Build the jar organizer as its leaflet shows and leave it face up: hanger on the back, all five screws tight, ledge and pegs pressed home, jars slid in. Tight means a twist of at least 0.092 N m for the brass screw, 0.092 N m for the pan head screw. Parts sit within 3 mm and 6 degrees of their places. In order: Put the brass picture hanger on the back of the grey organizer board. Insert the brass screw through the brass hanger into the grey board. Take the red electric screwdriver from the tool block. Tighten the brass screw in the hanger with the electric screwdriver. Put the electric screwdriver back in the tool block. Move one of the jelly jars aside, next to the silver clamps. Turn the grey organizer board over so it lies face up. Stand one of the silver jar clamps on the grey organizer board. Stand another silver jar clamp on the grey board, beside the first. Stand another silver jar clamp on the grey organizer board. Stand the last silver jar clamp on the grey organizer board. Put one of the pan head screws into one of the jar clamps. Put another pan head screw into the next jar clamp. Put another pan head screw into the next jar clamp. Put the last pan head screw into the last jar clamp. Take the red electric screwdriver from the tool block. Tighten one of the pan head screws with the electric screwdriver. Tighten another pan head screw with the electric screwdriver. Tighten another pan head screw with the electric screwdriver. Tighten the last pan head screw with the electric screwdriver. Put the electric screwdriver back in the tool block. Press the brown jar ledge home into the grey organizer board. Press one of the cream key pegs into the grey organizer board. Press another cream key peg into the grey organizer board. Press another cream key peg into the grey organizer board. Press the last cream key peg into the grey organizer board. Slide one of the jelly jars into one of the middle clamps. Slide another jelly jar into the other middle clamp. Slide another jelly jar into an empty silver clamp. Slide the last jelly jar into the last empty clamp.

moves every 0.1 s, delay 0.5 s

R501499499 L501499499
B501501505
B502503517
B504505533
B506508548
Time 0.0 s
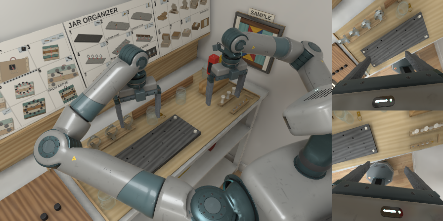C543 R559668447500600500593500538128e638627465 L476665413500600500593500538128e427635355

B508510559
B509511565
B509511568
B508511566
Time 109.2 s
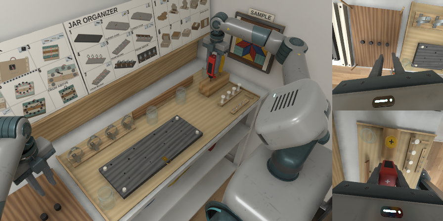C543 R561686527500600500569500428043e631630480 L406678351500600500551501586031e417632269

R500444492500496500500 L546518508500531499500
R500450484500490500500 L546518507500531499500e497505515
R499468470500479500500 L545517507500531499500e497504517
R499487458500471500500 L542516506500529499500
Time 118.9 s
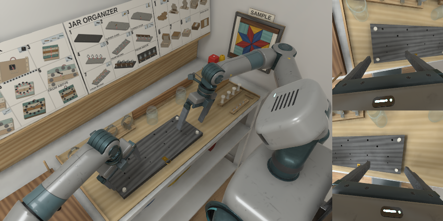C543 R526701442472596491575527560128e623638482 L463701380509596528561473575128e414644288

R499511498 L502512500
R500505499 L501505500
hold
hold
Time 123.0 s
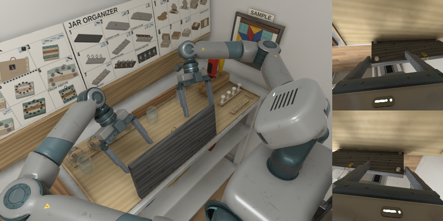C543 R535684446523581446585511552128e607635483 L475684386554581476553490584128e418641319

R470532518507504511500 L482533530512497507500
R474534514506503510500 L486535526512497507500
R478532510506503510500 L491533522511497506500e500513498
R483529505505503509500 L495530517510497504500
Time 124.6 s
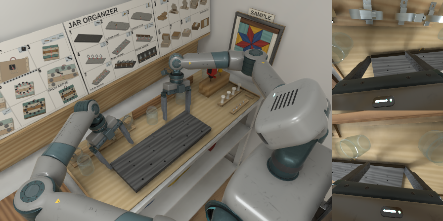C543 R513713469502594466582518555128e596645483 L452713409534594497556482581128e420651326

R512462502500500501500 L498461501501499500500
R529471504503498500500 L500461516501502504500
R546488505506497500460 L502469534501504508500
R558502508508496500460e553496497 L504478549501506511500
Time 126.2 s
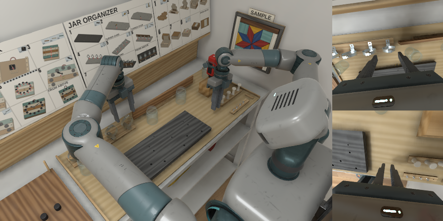C543 R564707477497599487575511565021e647641475 L454694451506600502569495572077e442634363

L499500499
R502499499
hold
hold
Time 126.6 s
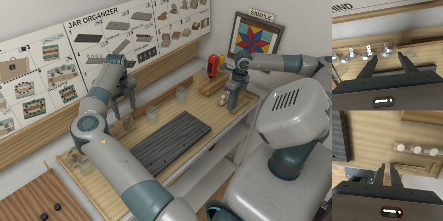C543 R581710480497600495573505568021e666643465 L454695454502600502570497571077e447634367

hold
hold
R499499499
hold
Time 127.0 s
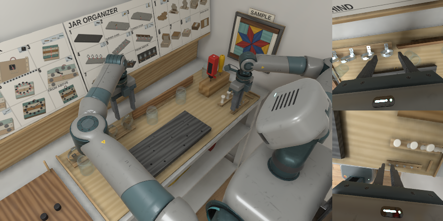C543 R586711480497600498572503569021e671643462 L453695454502600502570497571077e446634367

hold
L500498498
hold
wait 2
L500509498500500501500
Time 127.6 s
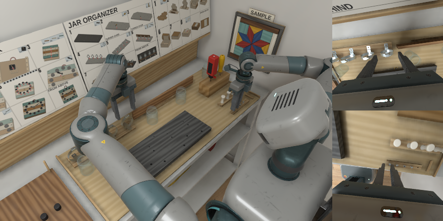C543 R586711480498600498572503569021e671643462 L454695454502600502570497571077e446634367

L500520497499501502500
L501531497498501502500
L501533498e504517505
L500531498
L500525498
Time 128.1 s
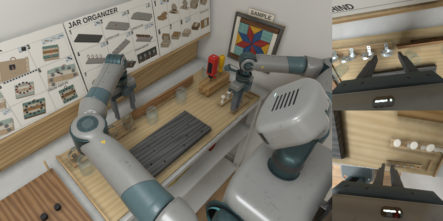C543 R586711480498600498572503569021e671643462 L453695454502600502570497571077e446634367

R500498498 L500516498
hold
hold
hold
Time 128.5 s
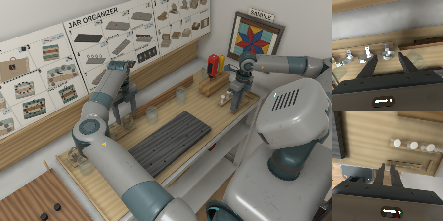C543 R586711480498600498572503569021e671643462 L454704454500600500571499571077e447638368

L500499498500500501460
L500499498500500500460
L500499499500500500460
L500498499500500500490
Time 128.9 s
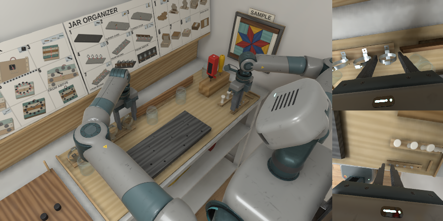C543 R586711480498600498572503569021e671643462 L453711454500600500571500571077e446642368

L501498499500500500490
L501498498501500500490
L500499498
hold
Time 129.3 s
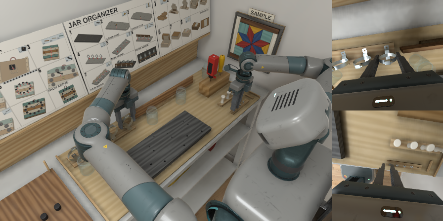C543 R586711480498600498572503569021e671643462 L454711454500600500571500571063e446642368

hold
hold
hold
hold
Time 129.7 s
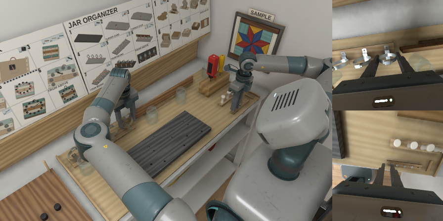C543 R586711480498600498572503569021e671643462 L454711454500600501571500571063e447642368

L501487499
L503476499499501500500
L514466498
L527464498
L541466497500500500500e510478507
L550467498
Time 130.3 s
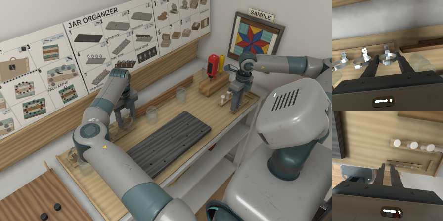C543 R586711480498600498572503569021e671643462 L453711454500600501571499571063e446642368

L556471497
L558473498
L560480498
L561487498
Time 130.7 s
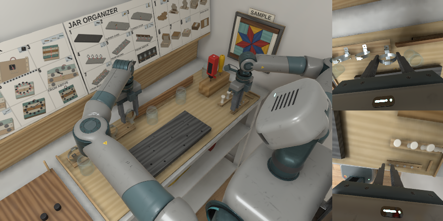C543 R586711480498600498572503569021e671643462 L460700454500600500571500570063e447637369

L563497497500499500500
L563504497e525501517
L561513497e526505518
L559518498501500499500e527509519
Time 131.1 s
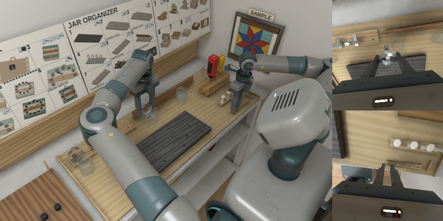C543 R586711480498600498572503569021e671643462 L480690454500600500571500570063e452630372

L557522498e528513519
L552523498e527515517
L538523498e521515513
L522522498e513513508
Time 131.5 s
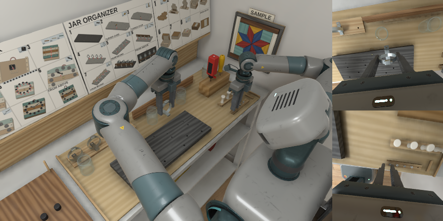C543 R586710480498600498572503569021e670643462 L502689454499600500570500571063e460628378

L508515498e506509504
Le503505502
hold
L500498499
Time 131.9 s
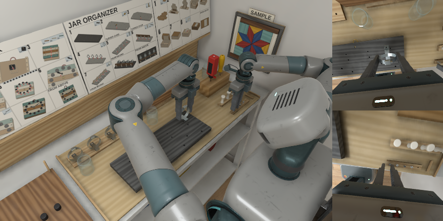C543 R586711480498600498572503569021e670643462 L520697454500600501571500571063e470631385

hold
hold
hold
L500500498
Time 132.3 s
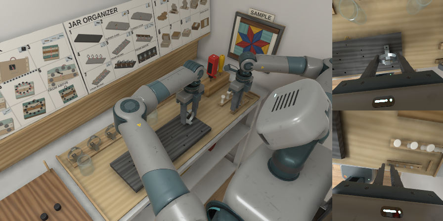C543 R586711480498600498572503569021e670644462 L526703454500600501571499571063e472635386

L499502498
L499505498
L499506499
L500506499
L500505499
L500505499
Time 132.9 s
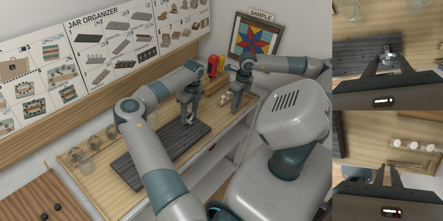C543 R586711480498600498572503569021e670644462 L526703454500600501571499571063e472635386

L500505498
hold
hold
L500500499500500500514
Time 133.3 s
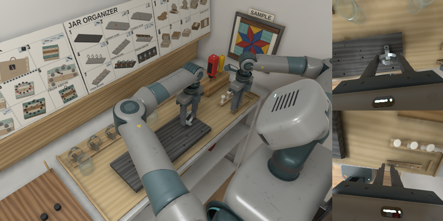C543 R586711480498600498572503569021e670644462 L526705454500600501571499571063e472636386

hold
hold
L500499498
hold
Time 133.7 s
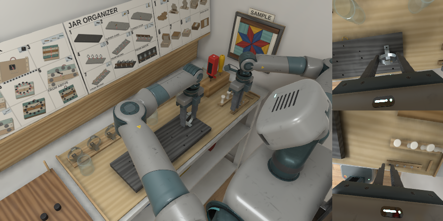C543 R586711480498600498572503569021e670644462 L526707454500600501571499571063e472637386

L500490498
L500477499
L496462498
L491453497
L475456494
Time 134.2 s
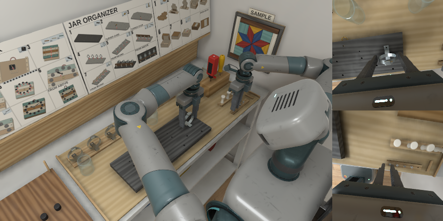C543 R586711480498600498572503569021e670644462 L526707454500600501571499571077e472637387

L458465491
L443477489e467488479
L437485488e465492477
L436493488e466498477
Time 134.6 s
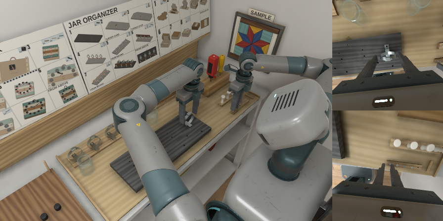C543 R586711480498600498572503569021e670644462 L525699454500600501571499571077e472634386

L437501488e467504476
L437506488e469506476
L436509488
L436510488
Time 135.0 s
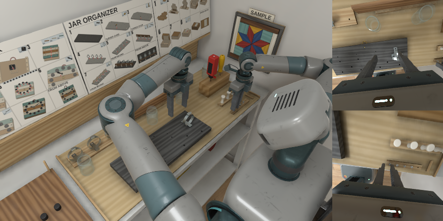C543 R586711480497600498572503569021e670644462 L513687451500600501571499571077e464627380

L436510488
L437511488499500501500
L436511488
L437510488
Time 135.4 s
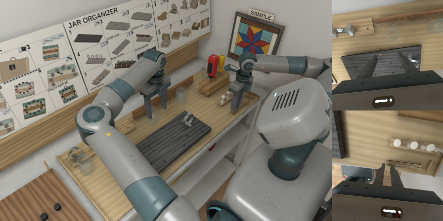C543 R586711480498600498572503569021e670643462 L487687447500600501571499571077e451627370

L438510488e485506482
L447509489
L458506491
L475503494
